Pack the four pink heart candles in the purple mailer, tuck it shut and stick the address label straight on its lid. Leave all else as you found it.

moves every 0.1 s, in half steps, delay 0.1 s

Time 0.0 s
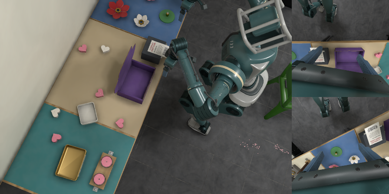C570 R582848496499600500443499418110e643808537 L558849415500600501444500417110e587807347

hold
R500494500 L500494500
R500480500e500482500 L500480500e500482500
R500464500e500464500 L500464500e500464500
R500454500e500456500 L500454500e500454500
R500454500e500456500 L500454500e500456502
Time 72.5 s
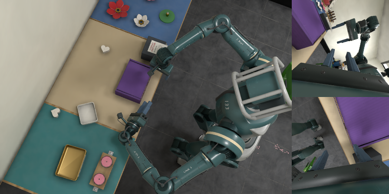C570 R552877419500600500417500556080e620808451 L536873377556501583542413472037e546853272

B487505478
hold
hold
hold
hold
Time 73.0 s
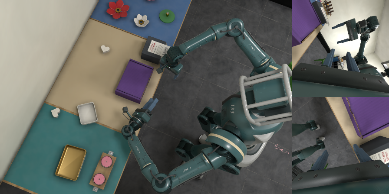C570 R559877420500600500421500561080e626808449 L541873379560500580540413470037e545853273

hold
hold
R503504512502496510495 L490502502496502509496
R508508525506492519486 L482502504492506520490
R510508537508490527500 L475502508489508527500
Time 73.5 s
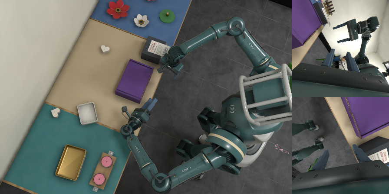C570 R560878423493600502419493559066e630807452 L539873379562507578546416472028e544852275

R511510541509488531492 L471504508490510531493
R513510542509486533500 L469506509489510533500
R513510540509486533492 L469506509487510534494
R513510540509488533500 L467504507487510534500
R513510540509488533493 L467504507489510533495
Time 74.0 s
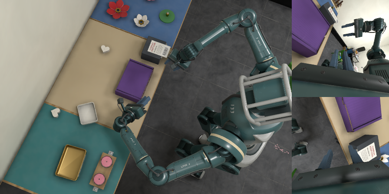C570 R563881434463592508420463547050e645805464 L530875382563535570567430475015e540847283

R513510540509486533500 L467506507489508533500
R513508540509486533497 L467504507489508533500
R513508540509486533500 L465504508487510534500
R513508540509486533500 L465504508487510534491
R513506540509488533500 L465504508489510533500
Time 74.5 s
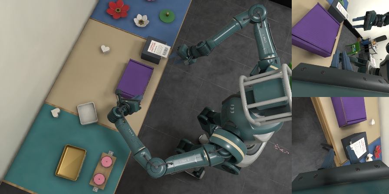C570 R567883445435575509430436532040e663812473 L520876383554561559583451474001e537842291

R512506538509488533500e577568532 L464504506489510533500
R512504538510486535500e579582526 L464504506487510534500
R514504538509486533500e582584517 L463504508487508534500
R514504534508488529500e571576507 L463502508489510533500
R510504526507492523500e554560503 L460502507489510533500
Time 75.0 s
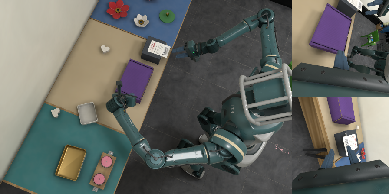C570 R571885455415552505450416519040e683833479 L510877385536581546592476470000e535836299

R506500517505496513500e529532500 L460502507489510533500
L462502506489508533500e498474521
L466500505490508529500
L474500504491506523500
L486502501495502513500
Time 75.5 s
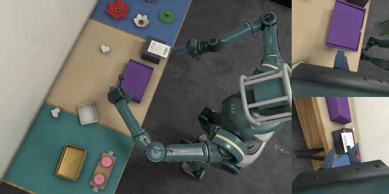C570 R572885457412547504454413516040e687836479 L501877386516592535593498463000e535831305

L496500501
hold
hold
R484506500500500500496e488516501
R467510501500500500494e474526502
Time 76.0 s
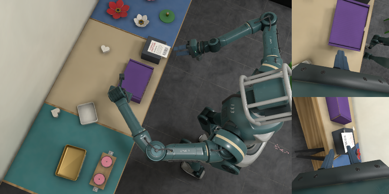C570 R570885457412547505454412516036e686838479 L500877387514593535593500463000e535831305

R462510502e467522501
R462504502e467522499
R466502501e471522498
R469502501498500500466e473518498
R480492502
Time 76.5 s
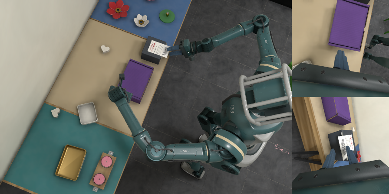C570 R560887458412547504454413517026e678843479 L500877387514593535593500463000e535831305

R490484502
R496482501
R498484500
hold
hold
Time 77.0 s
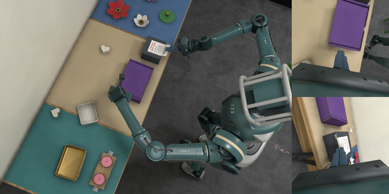C570 R559883458412547504455412517000e677841479 L500877387514593535593500463000e535831305

hold
R509492496
R517480492
R523464493 L500498500
R521454493
R523442491
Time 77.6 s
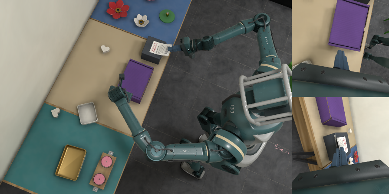C570 R562877457412547504454413517000e681838479 L500877387514593535593500463000e535831305

R520432487
R492442471502502500500e479466498
R459464452500502498500
R435486436499500496500
R424498433499502496500
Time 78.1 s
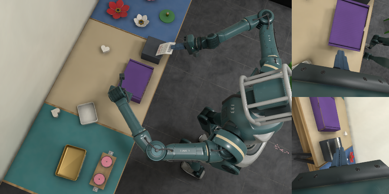C570 R559864448412548505454413517000e671831478 L500877387514593535593500463000e535831305

R421504431e391498477
R419504430500502498500
R420504432
R421504431498500498500
R421506431497502497500e409500448
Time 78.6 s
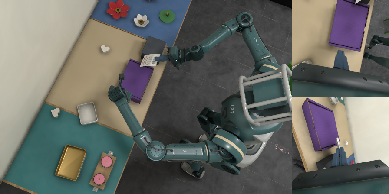C570 R537864430414550506451415518000e642831469 L500877387514593535593500463000e535831305

R422504433e411496440
R432504441500500498500
R449504456500500498500
R472502475
hold
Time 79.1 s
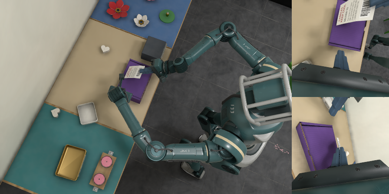C570 R519865414415553506449416520000e625831456 L500877387514593535593500463000e535831305

hold
hold
hold
hold
R498518500
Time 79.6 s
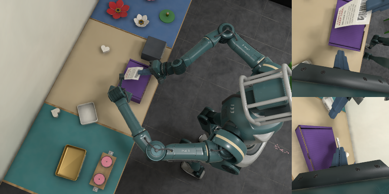C570 R519866414415552506449416520000e625831456 L500877387514593535593500463000e535831305

R498536500 L501502504
R504542499 L506508525
R511536495 L512514553
R517534494 L516520574
R517534494 L518526584
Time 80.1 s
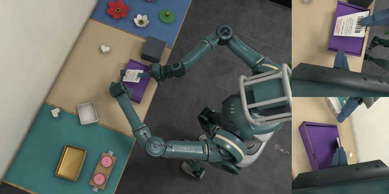C570 R521876413415553506449416520000e625838456 L502880397514593535593500463000e535832314

R515536495 L522532583
R513538493 L523534575
R509536496 L516532556
R507534496e502518500 L512530536
R503520497e502506502 L507528523
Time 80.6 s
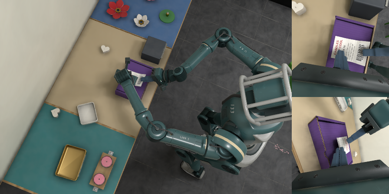C570 R524885412415552506450416520000e626844457 L507888414514593535593500463000e537836330

R502508498 L503526516
L500516508
hold
hold
R496498501500500498514 L501512504
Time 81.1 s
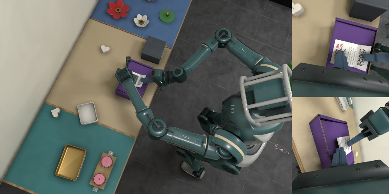C570 R524886412415552507450416520000e626844457 L507890416513593535593501463000e538837332

R494492501
L501510504
R500496500
R513494495
R529488492
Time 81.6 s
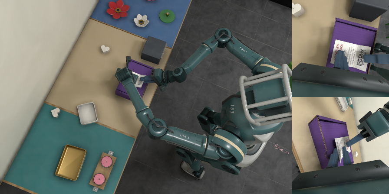C570 R525884411415553506449416520014e626843457 L507890416513593535593501463000e538837332

R535484492
R535482503500500500510
R535478529
R533474558498500500518 L504508501
R533472575e561472544 L516498497
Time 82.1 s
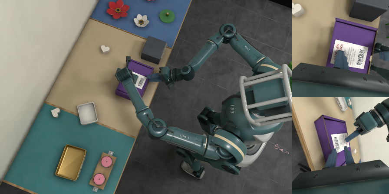C570 R535879417415552506450416520033e635840464 L507890416513593535593501463000e538837332

R532470579500500500518e565468543 L530486489
R532472581e565470537 L536486486e492490475
R528474580500500500515 L533498484e492490471
R522478571 L524514489500500498500
R516482556 L511518495
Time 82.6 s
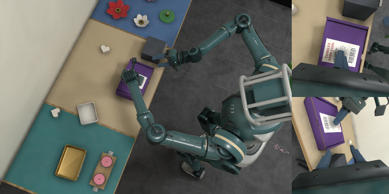C570 R543871438415552506450416520060e652832474 L515889413513593535593500463000e536835324

R509492531 L505516497
R503496512 L504506499
L517496494
L530484487
L535484484
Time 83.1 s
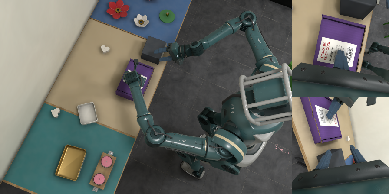C570 R544870442415552506450416521060e655831475 L519889412514593535593500463000e535834321

L536498486
L525516491
L511522495
L504516499
L502508500
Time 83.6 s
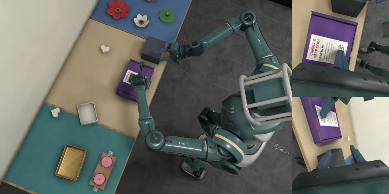C570 R544870442415552506450416521060e655831475 L525891410513593535593500463000e535835317

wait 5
R498502500
hold
hold
hold
L500484492498500498510
L500460482498500498521
